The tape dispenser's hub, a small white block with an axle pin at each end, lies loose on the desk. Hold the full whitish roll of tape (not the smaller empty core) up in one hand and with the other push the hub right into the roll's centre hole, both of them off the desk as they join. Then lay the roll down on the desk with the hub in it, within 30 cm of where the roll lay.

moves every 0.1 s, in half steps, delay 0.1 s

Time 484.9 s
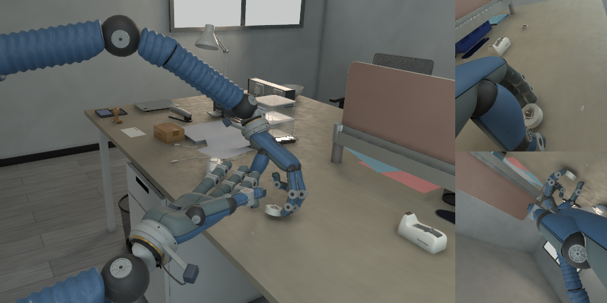C522 R500575442528414544543552574045t592665619i546729654m507744663r470726662e364629347 L536650518487596474409499541072t526474698i541376700m511376699r482435607e426531534

L502492496
L506490494
L508490492
L506492494
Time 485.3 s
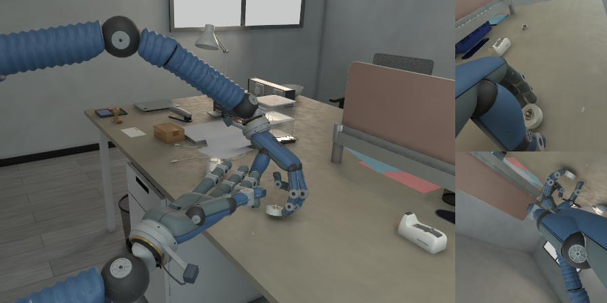C522 R500575442528414544543552574045t592665619i546729654m507744663r470726662e364629347 L537650517487596474409499541072t526474698i541376700m511376699r482435607e426531533

hold
hold
hold
hold
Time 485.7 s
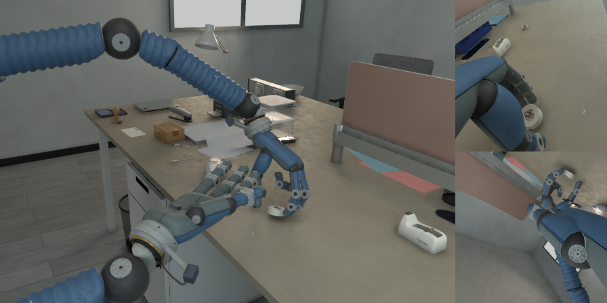C522 R500575442528414544543552574045t592665619i546729654m507744663r470726662e364629347 L538649517487596474409499541072t526474698i541376700m511376699r482435607e426533533

L496490498
L496488498
L496484498
L496484498
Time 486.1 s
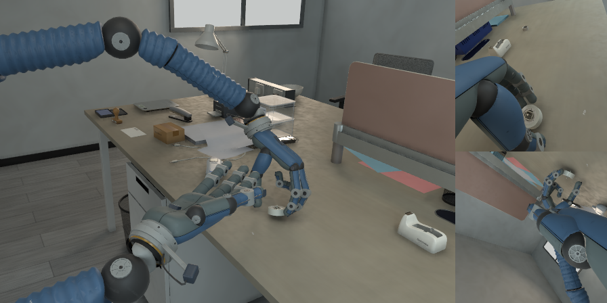C522 R500575442528414544543552574045t592665619i546729654m507744663r470726662e364629347 L538649517487596474409499541072t526474698i541376700m511376699r482435607e426532533

L496484500
L496484500
Lm500501500
hold
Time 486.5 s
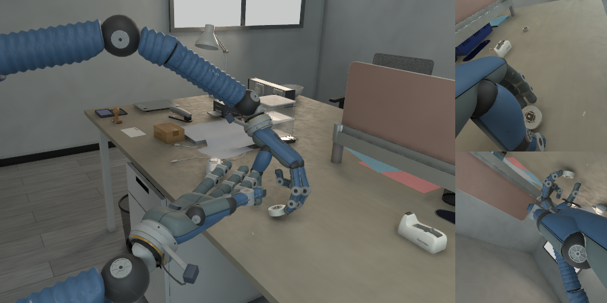C522 R500575442528414544543552574045t592665619i546729654m507744663r470726662e364629347 L538647517487596474409499541072t526474698i541376700m511376699r482435607e426531533

hold
hold
hold
hold
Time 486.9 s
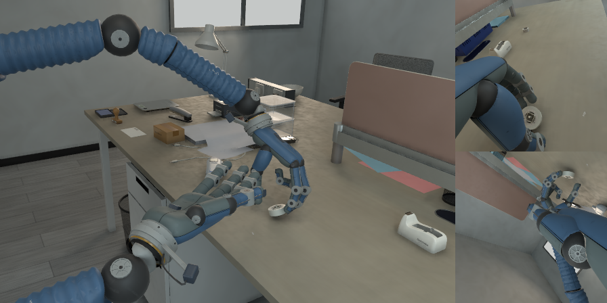C522 R500575442528414544543552574045t592665619i546729654m507744663r470726662e364629347 L538647517487596474409499541072t526474698i541376700m511376699r482435607e426530532

L498496498t500498500i500501500m500501500r500500499
L500496496t500495500i500503500m500502500r500500497
L502496496t500499500i500501500m500501500r500501500
L502496496t500496500i500502500m500502500r500500499
L502494496i500504500m500503500r500500501
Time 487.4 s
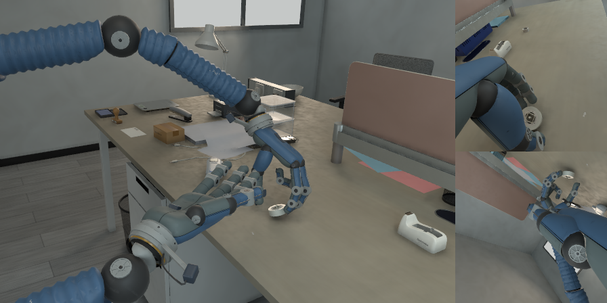C522 R500575442528414544543552574045t592665619i546729654m507744663r470726662e364629347 L538647516487596474409499541067t527471698i541378700m511378699r482436605e426531532

L502496496t500496500i500505500m500505500
L502496496t500496500i500505500m500505500r500500501
L502496496t500496500i500505500m500505500
L504496496t500496500i500505500m500505500
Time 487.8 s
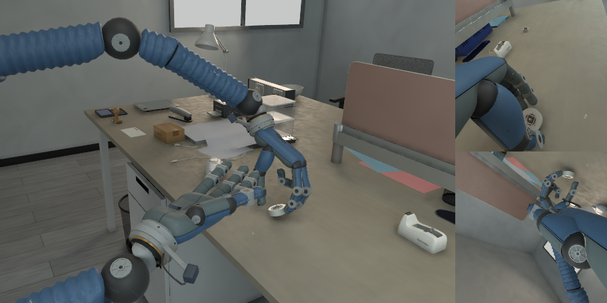C522 R500575442528414544543552574045t592665619i546729654m507744663r470726662e364629347 L539647516487596474409499541058t527467698i541383700m511383699r482436606e427533532

L504494496t500496500i500505500m500505500
L502494496t500496500i500504500m500505500
L502496496t500496500i500505500m500505500
L502496496t499496500m500504500
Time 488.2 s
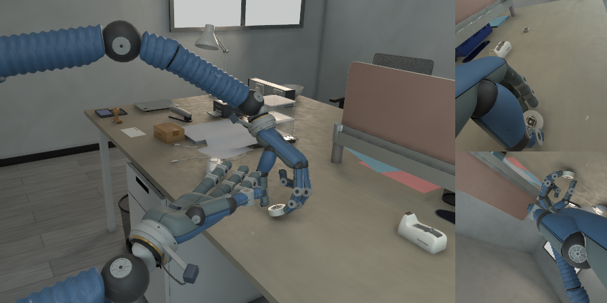C522 R500575442528414544543552574045t592665619i546729654m507744663r470726662e364629347 L541647516487596474409499541047t527462698i541390700m511389700r482435606e427534531

L502496496t499496500i500505500m500505500
L502496496t500495500
L500496496t500499500i500501500m500501500
L500496496t500495499i500503499m500502499r500500499
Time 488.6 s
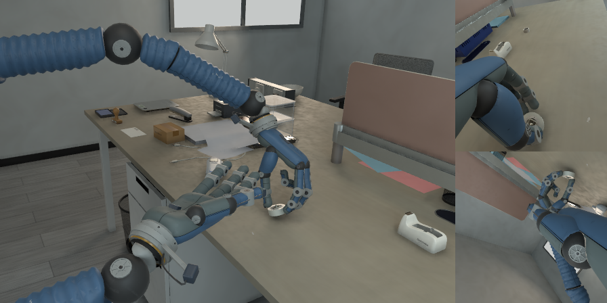C522 R500575442528414544543552574045t592665619i546729654m507744663r470726662e364629347 L542647515487596474409499541037t526457698i541395700m511395700r482435606e427536530

L498498498t500498500i500501500m500501500r500500501
L496500498t500495499i500503499m500503499r500500498
L494502498t500493498i500503499m500504499r500500495
L494504498t500501500i500499500m501500500r500500501
